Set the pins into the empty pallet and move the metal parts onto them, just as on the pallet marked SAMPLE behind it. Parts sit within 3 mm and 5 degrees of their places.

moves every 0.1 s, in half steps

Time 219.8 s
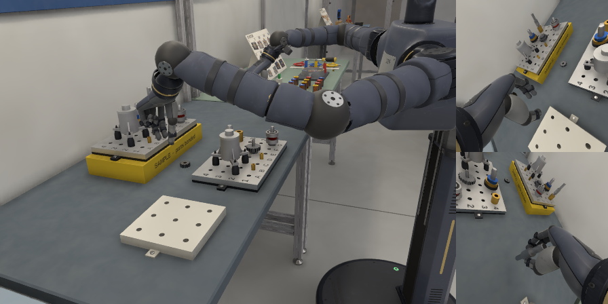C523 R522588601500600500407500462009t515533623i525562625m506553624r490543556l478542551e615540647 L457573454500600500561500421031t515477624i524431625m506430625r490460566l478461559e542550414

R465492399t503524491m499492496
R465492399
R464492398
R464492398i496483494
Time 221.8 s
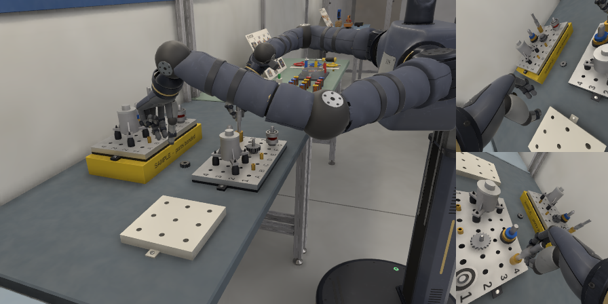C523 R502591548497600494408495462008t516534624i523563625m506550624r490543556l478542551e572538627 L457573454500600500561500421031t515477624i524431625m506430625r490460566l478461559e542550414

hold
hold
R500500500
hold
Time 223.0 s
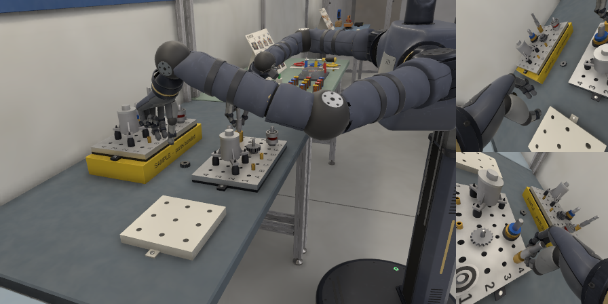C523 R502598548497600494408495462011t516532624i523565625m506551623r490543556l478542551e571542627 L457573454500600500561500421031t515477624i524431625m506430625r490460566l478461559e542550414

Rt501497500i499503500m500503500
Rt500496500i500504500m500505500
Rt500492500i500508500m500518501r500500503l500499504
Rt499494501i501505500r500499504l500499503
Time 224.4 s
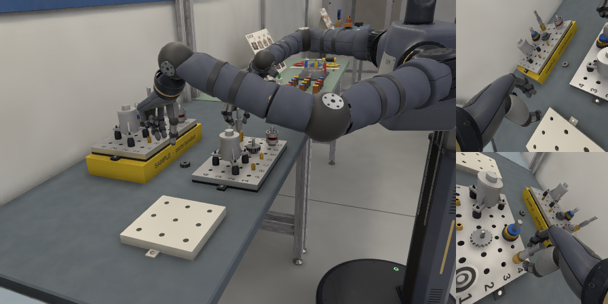C523 R502595548497600494408495462031t515524625i524570625m507570626r490540565l479539559e572541627 L457574456500600500566500425040t515481624i524426625m506426625r490460566l478461559e542552413

R500420500r500500501e504458502 L502524547500468500500
R502416517e514452506 L502526550500464500500
R502426544504500499500e527464518 L502526550500464500500
R502444571e540480529 L502526550500464500500
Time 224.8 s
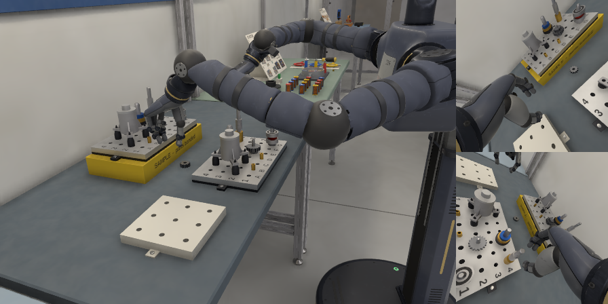C523 R503579552497600496408496462031t515524625i524570625m507570626r490540566l479539559e575533629 L458580467500600500584500445043t515482624i524425625m506424625r490460566l478461559e542555414

R500458589504500496500 L500524551500464500500
R500474595504500496500 L502528552500466500500
R500482592504500496500 L502528550500466500500
R501492575 L502526550501464501500
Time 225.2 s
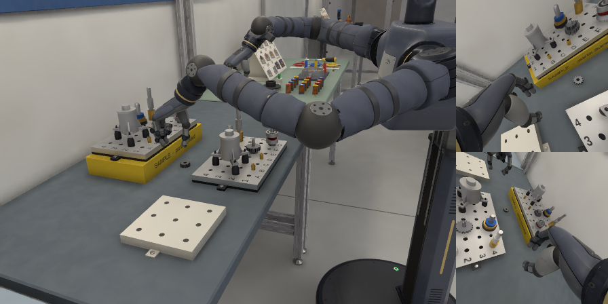C523 R503572572499600499407499462031t515524625i524570625m507570626r490540566l479539559e585532636 L458586478500600500595500469043t515482624i524425625m506424625r490460566l478461559e540558420

R501506548504500499500 L502526550501464501500
R500512524 L501526548500464500500
R500506508 L501526548500464500500
L501526548500464500500
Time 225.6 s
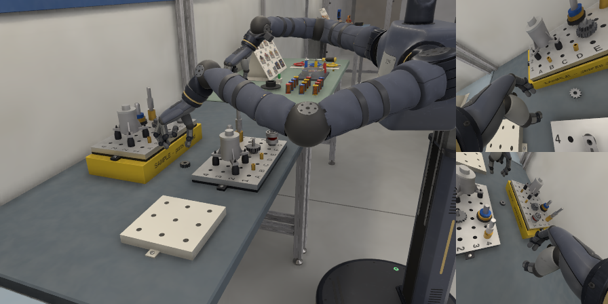C523 R503573579500600500407500462031t515524625i524570625m507570626r490540566l479539559e588533638 L458592489500600500600500497043t515483624i524425625m506424625r490460566l478461559e536560430

L502526550500464500500
L502526550500464500500
L501528548500466500500e490502566
L501532545499466499500e492500569
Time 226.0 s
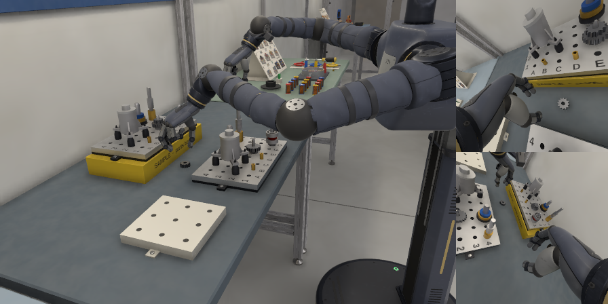C523 R503573579500600501407500462031t515524625i524570625m507570626r490540566l479539559e588533638 L458598500500600501597500524043t515483624i524425625m506424625r490460566l478461559e534562444

L502534544500464500500e495502572
L501536543499464501500
L501538537499466501500
L501538528500470500500
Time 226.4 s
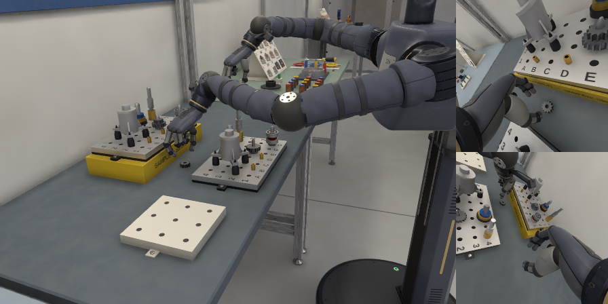C523 R503573579500600501407500462031t515524625i524570625m507570626r490540566l479539559e588533638 L458606509500600500587500549043t515483624i524425625m506424625r490460566l478461559e534563460

L501534516500478500500
L501524507500488500500
hold
L501502499
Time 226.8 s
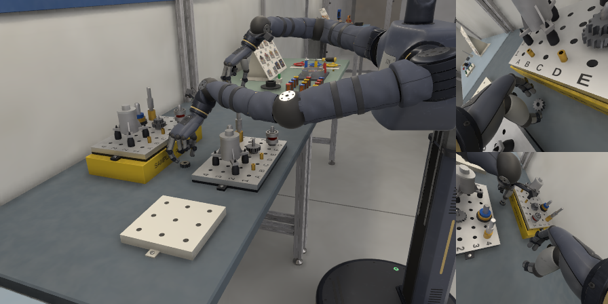C523 R503573579500600501407500462031t515524625i524570625m507570626r490540566l479539559e588533638 L458612511500600500581500559043t515483624i524425625m506424625r490460566l478461559e535564467

hold
hold
L500514500
L500528500500498500500t500496500i500503500m500503500
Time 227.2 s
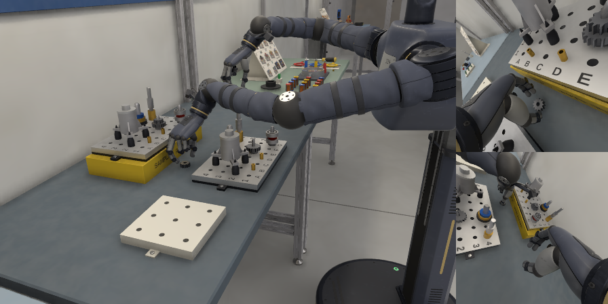C523 R503573579500600500407500462031t515524625i524570625m507570626r490540566l479539559e588533638 L458613511500600500581500559043t515483624i524425625m506424625r490460566l478461559e535564467

L500528500i500501500m500501500
L500520500i500502500m500503500
Lt500497500m500501500
L500504500t500494499i500503500m500503499r500500498l501499498
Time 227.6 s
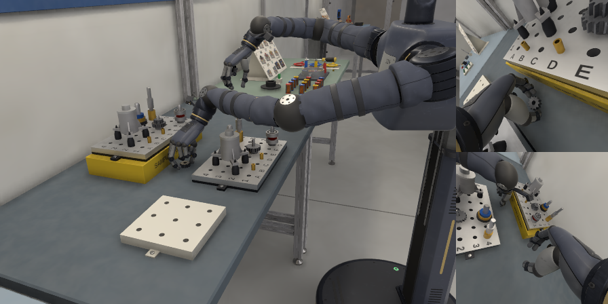C523 R503573579500600500407500462031t515524625i524570625m507570626r490540566l479539559e588533638 L458617511500600500581500559037t515479624i524427625m506427625r490460566l478461559e536566468

L500502500t500494499m500503499r500500497
Lt500494499i500502500l501500497
Li500502500m500502500r500500497l500500498
Lt500497500i500502500m500502500r500500497l500500498
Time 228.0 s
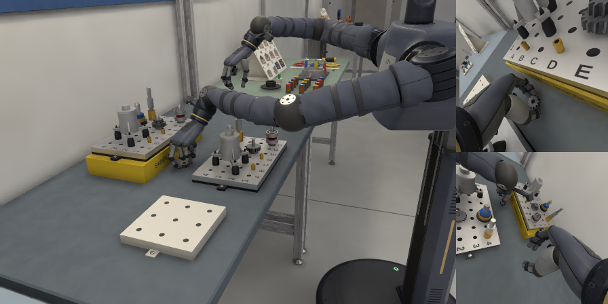C523 R503573579500600500407500462031t515524625i524570625m507570626r490540566l479539559e588533638 L458617511500600500581500559029t515474623i524429625m506429624r490460562l479460556e536566468

Lt500497500i500502500m500503500r500500497l500500498
Lt500496500i500503500r500500497l500499498
Lm500503500r500499498l500499498
L500500500t500495499i499503500m500504500l500499498
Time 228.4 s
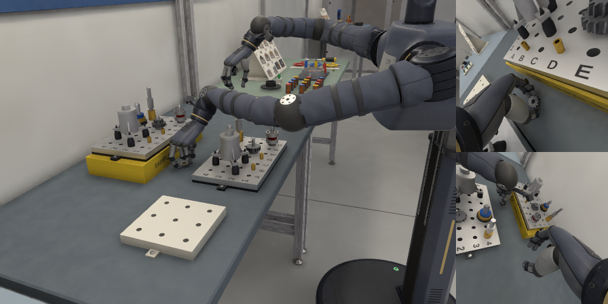C523 R503573579500600501407500462031t515524625i524570625m507570626r490540566l479539559e588533638 L458617511500600500581500559028t516473624i524430625m506430625r490460559l478459554e536566468

L500488500500502500500i499504500r499499499
L503470500500506500500t500494499m500504499r499499499
L513444502500512500500t500495499
L530426503500516500500t500496499i500502499r500499500
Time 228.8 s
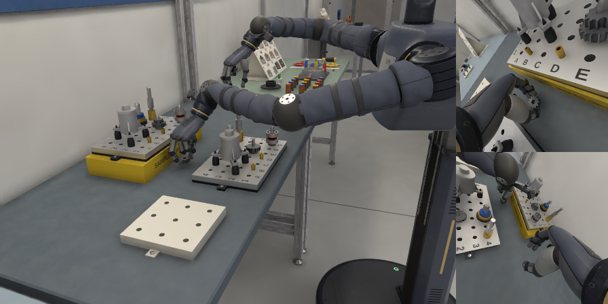C523 R502573579500600500407500462031t515524625i524570625m507570626r490540566l479539559e588533638 L459613512500600500582500557027t515473624i523431626m507431625r490459558l478459553e535565465

L554428505500518500500l500500501e491488446
L575442511500520500500t500494499r500500501e496494445
L589460514499520499500t500493499i500503500e501504450
L597474515499520499500r500500499l501500499e503510459
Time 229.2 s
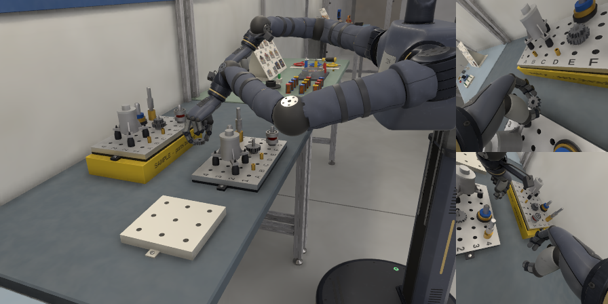C523 R503573579500600500407500462031t515524625i524570625m507570626r490540566l479539559e588533638 L474598514499600500591501542027t515473624i524431625m507431625r490458559l478459553e534564453

L600478515500522497500e504512466
L598478516500522497500m500504499e504510475
L598480516500520497500e499496482
L598484516499520499500e494472481
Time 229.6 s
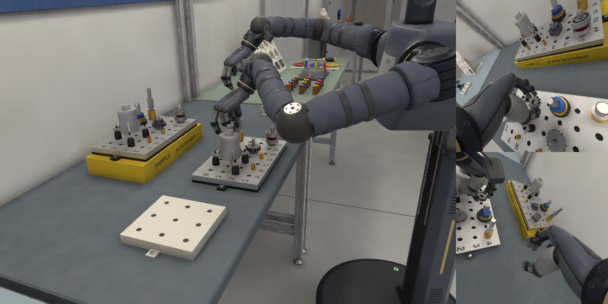C523 R503573579500600500407500462031t515524625i524570625m507570626r490540566l479539559e588533638 L496593517500600500596500527027t515473624i524431626m507431625r490458558l479459552e534565447

L591498514499520499500e492462483
L580512511500516497500e494466487
L551522508500512497500e496480493
L522524504e499492496
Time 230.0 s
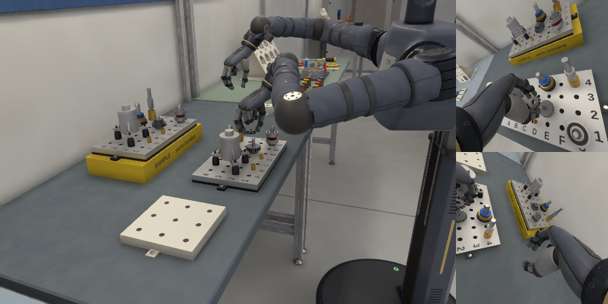C523 R503573579500600500407500462031t515524625i524570625m507570626r490540566l479539559e588533638 L513595520499600500599501515027t515473624i524431626m507431625r490458558l479459552e533559444

L507516502t500494498i500502499m499503499e500498497
Lt500496499r500500501l500500501e500500497
hold
hold
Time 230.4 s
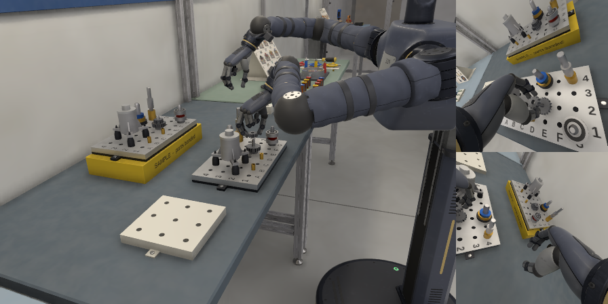C523 R503573579500600500407500462031t515524625i524570625m507570626r490540566l479539559e588533638 L514597520500600500599500515027t515474624i524431625m506431625r490458558l478459553e533558443

Li499501500r500500501
hold
hold
L499500501
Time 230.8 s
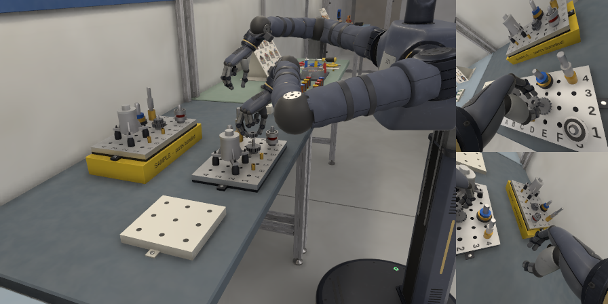C523 R503573579500600500407500462031t515524625i524570625m507570626r490540566l479539559e588533638 L513597520500600500599500515028t515474624i523431625m506431625r490458559l478459553e533558443

hold
hold
hold
L503506500501510501500
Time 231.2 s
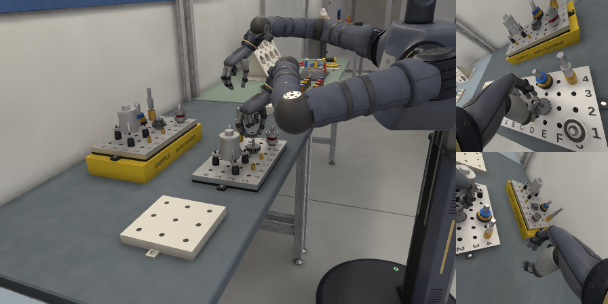C523 R503573579500600500407500462031t515524625i524570625m507570626r490540566l479539559e588533638 L513597520500600500599500514028t515474624i523431625m506431625r490458559l478459553e533558444

L504512502503518500500
L503518500501512499500
L501520499500504500500
L500526500
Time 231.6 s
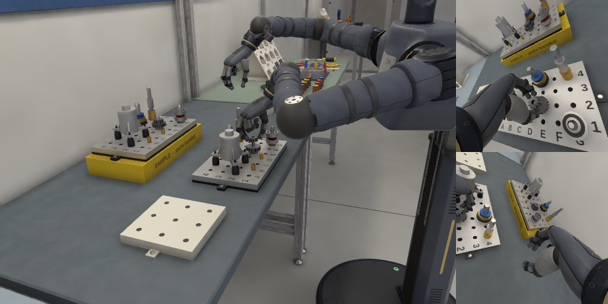C523 R503573579500600501407500462031t515524625i524570625m507570626r490540566l479539559e588533638 L514601520500600501600500506028t515474624i523431625m506431625r490458559l478459553e534560441

L500530500t500497500m500502500l500500501
L500524500t500499500i500501500m500501500l500500501
L500512500t500501500i500499500m500499500l500500499
L500506500t500502500i500497500m500498500l500500499
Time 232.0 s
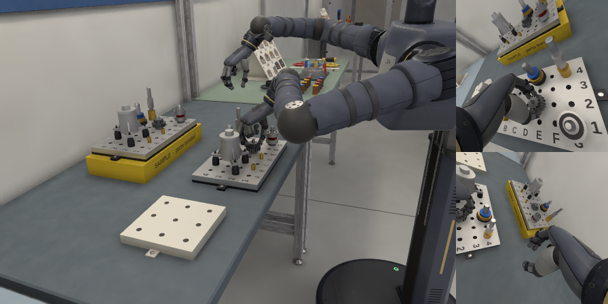C523 R503573579500600501407500462031t515524625i524570625m507570626r490540566l479539559e588533638 L514606521500600501600500506029t515475625i523430625m506431625r490458559l478459553e535563441

Lt500503500i500496500m500496500
Lt500504500i500495500m500495500
Lt500505500m500493500r500500502l501501502
Lt500504500m501493500l501501504
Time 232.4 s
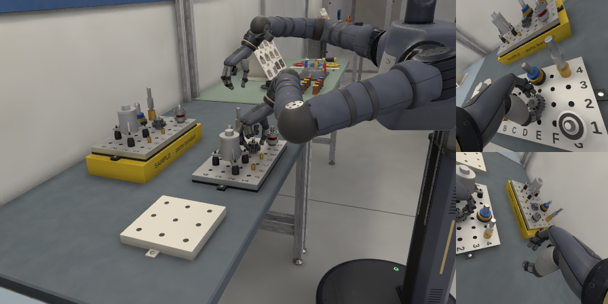C523 R503573579500600500407500462031t515524625i524570625m507570626r490540566l479539559e588533638 L514606521500600501600500506039t515480625i523425625m506425625r490458560l478460554e535563441

Lm501496501l500500503
L501490499m501500500r500500502l500500503
L501472499m500502500r500500502e494478500
L499450496r500500502
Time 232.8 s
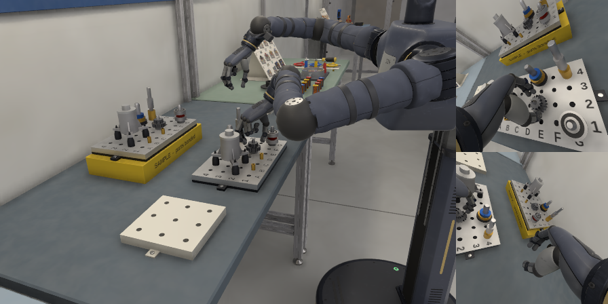C523 R503573579500600501407500462031t515524625i524570625m507570626r490540566l479539559e588533638 L514602520500600501600500506042t515481625i523425625m507424625r490458563l478460558e534561441

L496428490r500500502l500500501
L492416483e492440483
L490414474r500501501e495422477
L487414468r500501501l501501501e500414467
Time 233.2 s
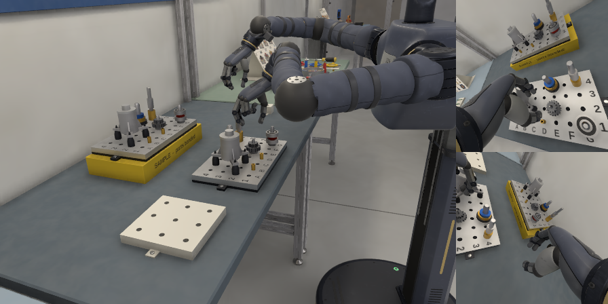C523 R502573579500600500407500462031t515524625i524570625m507570626r490540566l479539559e588533638 L512584516500600501600500506041t515481625i523425625m506424625r490459565l478460559e533549437

L486414467e506422468
L486416467r500501501e510432469
L487418468e514432468
L490430474e513450475
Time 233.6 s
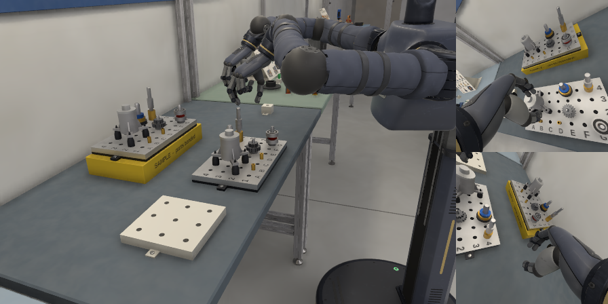C523 R503573579500600500407500462031t515524625i524570625m507570626r490540566l479539559e588533638 L509566509500600501600500506041t515481625i523425625m506424625r490460566l479461560e535532430

L492450480e509472483
L495472488
L496490496
hold
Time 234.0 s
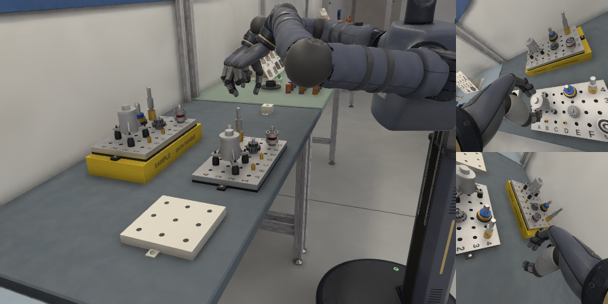C523 R503573579500600501407500462031t515524625i524570625m507570626r490540566l479539559e588533638 L508560506500600501600500506041t515481625i523425625m506424625r490460566l479461560e536528428

hold
hold
hold
hold
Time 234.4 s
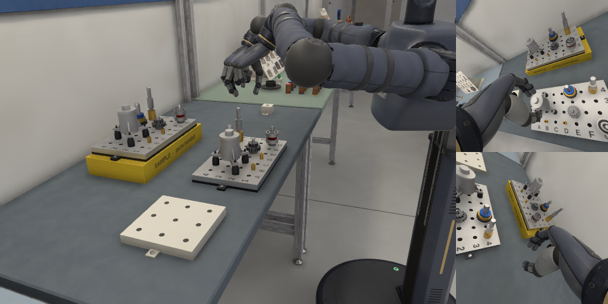C523 R503573579500600501407500462031t515524625i524570625m507570626r490540566l479539559e588533638 L508560507500600501600500506041t515481625i523425625m506424625r490460566l479461560e536528428

hold
hold
hold
hold
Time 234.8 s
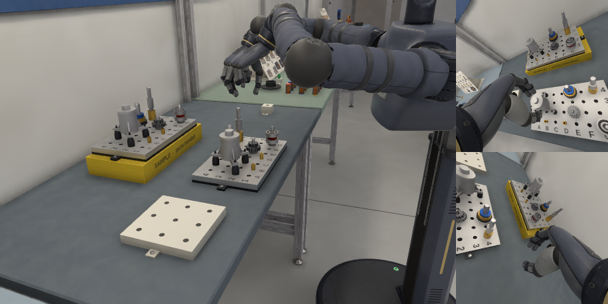C523 R503573579500600501407500462031t515524625i524570625m507570626r490540566l479539559e588533638 L508560507500600501600500506041t515481625i523425625m506424625r490460566l479461560e536528428

done
